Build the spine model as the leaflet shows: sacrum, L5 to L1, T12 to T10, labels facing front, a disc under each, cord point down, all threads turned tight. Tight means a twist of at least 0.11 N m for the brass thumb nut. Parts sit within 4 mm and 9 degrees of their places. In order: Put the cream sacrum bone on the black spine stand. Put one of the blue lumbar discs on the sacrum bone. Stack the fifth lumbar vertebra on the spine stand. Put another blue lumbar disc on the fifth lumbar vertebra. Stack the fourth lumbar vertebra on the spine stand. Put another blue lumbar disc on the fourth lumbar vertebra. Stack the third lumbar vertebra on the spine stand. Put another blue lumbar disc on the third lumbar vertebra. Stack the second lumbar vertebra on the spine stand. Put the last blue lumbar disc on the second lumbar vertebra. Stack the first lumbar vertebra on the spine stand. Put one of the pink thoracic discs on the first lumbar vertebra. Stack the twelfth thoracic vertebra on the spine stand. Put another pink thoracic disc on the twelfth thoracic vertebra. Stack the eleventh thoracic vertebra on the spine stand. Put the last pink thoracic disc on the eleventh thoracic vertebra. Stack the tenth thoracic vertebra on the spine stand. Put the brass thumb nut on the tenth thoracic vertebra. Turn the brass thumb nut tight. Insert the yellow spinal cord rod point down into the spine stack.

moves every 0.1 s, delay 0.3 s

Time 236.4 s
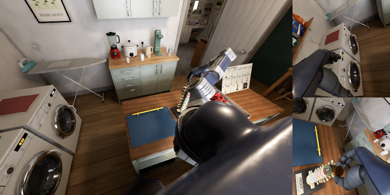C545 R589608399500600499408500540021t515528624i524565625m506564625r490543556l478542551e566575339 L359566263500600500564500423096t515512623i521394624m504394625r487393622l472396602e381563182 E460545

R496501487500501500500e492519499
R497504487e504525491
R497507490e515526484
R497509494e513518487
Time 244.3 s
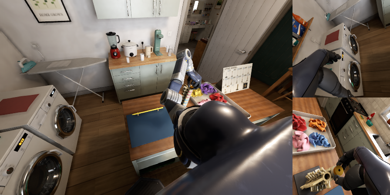C545 R585613393500600500582500442021t516529624i525566625m507564624r490543556l478542551e534591342 L359565263500600500564500423096t515512623i521394624m504394625r487393622l472396602e381563181 E460545

hold
hold
hold
hold
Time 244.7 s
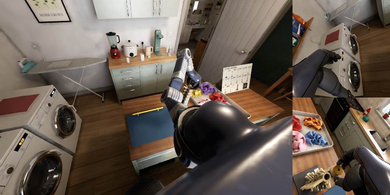C545 R585612393500600500581500441027t516526624i525569625m507567624r490541556l478541552e534591342 L360565263500600500564500423096t515512623i521394624m504394625r487393622l472396602e381563182 E460545

Rr500500502l501500501
Rt500499500m500501500r500501504l500500503
R501501499500486500500i499500500r500499505e487509496
R502501498500465500500r500499504l500500503
R501501497500452500500m500501501r500499504l501498503
R501500497500449499500r500500504l501498503
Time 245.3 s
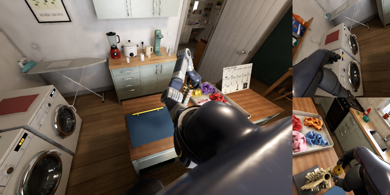C545 R585613393500600501583500444028t516525624i525569625m507568624r490542559l478541553e534591342 L359565263500600500564500423096t515512623i521394624m504394625r487393622l472396602e381563182 E460545

R502500498500448499500r500500502l501499503
R502501499500448500500r500500502
R503501499500448500500
R503500500500448500500
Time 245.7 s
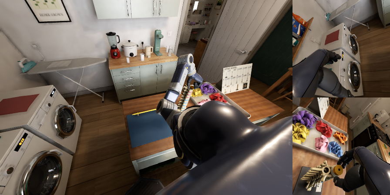C545 R586613393500600500598500520030t516525624i524570625m507569625r490540564l478539558e529608332 L360566263500600500564500423096t515512623i521394624m504394625r487393622l472396602e381563182 E460545

R502501500500448500500
R502501500500448500500
R502501500500448501500l500500501
R502500500500448501500
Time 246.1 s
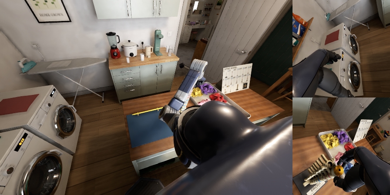C545 R586613393500600500563500578030t516525624i524569625m507569625r490540565l479540559e532612328 L359566263500600500564500423096t515512623i521394624m504394625r487393622l472396602e381563182 E460545

R502501500500448501500r500500501
R501501500500448501500
R500500500500448501500
R500500500500448501500
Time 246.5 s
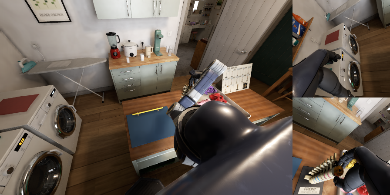C545 R587613393501600500490500600029t516525624i524569625m507569625r490540565l478539559e543609330 L359566263500600500564500423096t515512623i521394624m504394625r487393622l472396602e381563182 E460545

R501500499500461501500
R501500498500483501500
hold
Ri500499500m500499500
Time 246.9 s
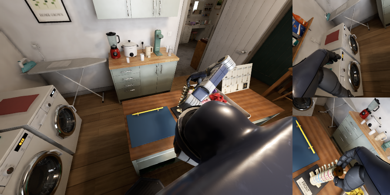C545 R587613394500600500421500561029t516525624i524569625m507569625r490540566l478540560e561594334 L359566263500600500564500423096t515512623i521394624m504394625r487393622l472396602e381563182 E460545

R500501499500500500500t499503501i500495500m500495500
Rm500495500
Rt500504500i500495500m500495500
Rt500506500i500499500m500496500
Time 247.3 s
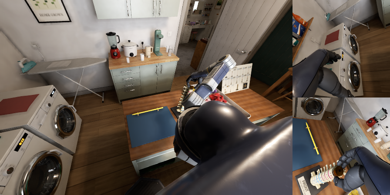C545 R587613394500600500419500559029t516525624i524569625m507569625r490540566l478540560e562593334 L359566263500600500564500423096t515512623i521394624m504394625r487393622l472396602e381563182 E460545

Rt500505499i500498499m500498499r500500499
Rt501509498i499496499m499497498r500500497l501500498
Rt501510497i499494499m499496498
Rt501508498i499495499r500500497l501500497
R501500499500515500500t501508498i499494499m500495499r500500497
R501501498500537500500l500500498
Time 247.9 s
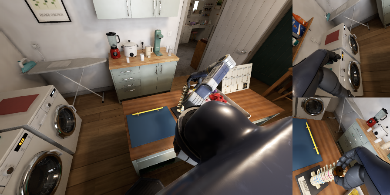C545 R587613394500600499419500559021t515528625i524565625m506564625r490540565l479540559e561593334 L359566263500600500564500423096t515512623i521394624m504394625r487393622l472396602e381563182 E460545

R501501498500551500500t500509498r500500497l500500498
R501501497500555500500t500510497i499494498l500500498
R500501497500555500500t501511497m500495498r500500497l500501498
R500501497500555500500t501512497i499493498m500494498r500501497l500501498
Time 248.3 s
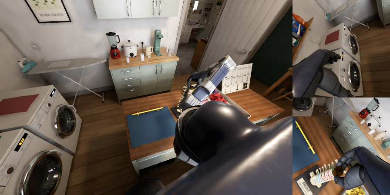C545 R587613394500600500437500578021t515528625i524565626m506564626r490540562l479540556e557599333 L359566263500600500564500423096t515512623i521394624m504394625r487393622l472396602e381563182 E460545

R500501497499556500500t502512497m500494497l500501498e466514494
R500501497499556500500l500501498
R499501497499555500500r500501499l500501498
R499501497499555500500
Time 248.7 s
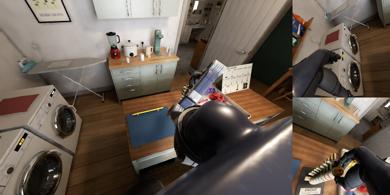C545 R587613393499600500515500599020t514529624i524565626m506564626r490540559l479540553e542611328 L359566263500600500564500423096t515512623i521394624m504394625r487393622l472396602e381563181 E460545

R499501498499556500500
R499501498499556500500t500511497r499501499
R498501499498555500500
R498501499499555500500t500510497
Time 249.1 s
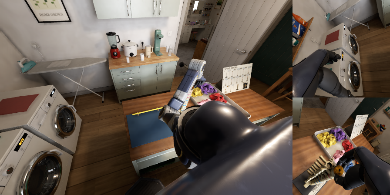C545 R586613392499600501589500546020t516529624i524565626m507564625r490542557l478542551e529609330 L359565263500600500564500423096t515512623i521394624m504394625r487393622l472396602e381563181 E460545

R499500499499541500500t500505499i499496499m500497499
R499500498499519500500t501500500i500501500m500501500r501500500
R500500498t500498500i500502500m500502500
Rt500497500i500503500m500503500
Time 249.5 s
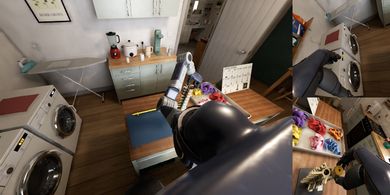C545 R586613393500600501597500476020t515529624i524565626m507563625r490542556l478542551e529599337 L359565263500600500564500423096t515512623i521394624m504394625r487393622l472396602e381563181 E460545

Rt500496500i500504500m500504500
Rt500497500
Rr500499502l500499501
Ri500500499r499499502
